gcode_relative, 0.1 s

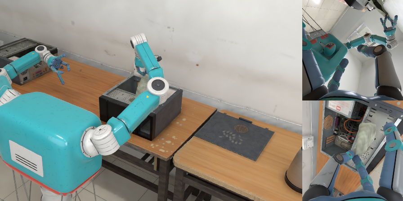R 589 -112 336, 37 6 -93, -85 42 -31, 0, tips 0 -4 125, 75 0 122, 0 8 125, -75 0 122. L 454 331 272, -13 -97 -21, 99 -13 0, 30, tips 0 22 123, 96 0 108, 0 -21 123, -96 0 108. Camera -761 -968 1137, 73 44 -52, 53 -85 3

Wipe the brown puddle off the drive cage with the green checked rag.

T2 G91 G1 X0.0 Y0.0 Z0.0 A0.0 B0.0 C0.0 S30.2
